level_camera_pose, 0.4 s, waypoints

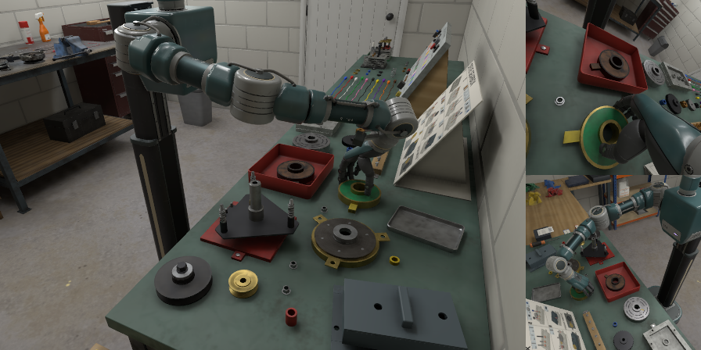R 238 504 786, 7 99 -14, -54 16 83, 72, tips 16 12 124, 21 99 125, 4 98 125, -13 94 121, -28 93 108. Base. Camera 534, -1 51 86, 100 2 0
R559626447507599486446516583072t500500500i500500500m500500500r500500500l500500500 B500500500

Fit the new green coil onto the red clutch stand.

R559614447507599486446516583057t502537491i499479501m501487500r500494500
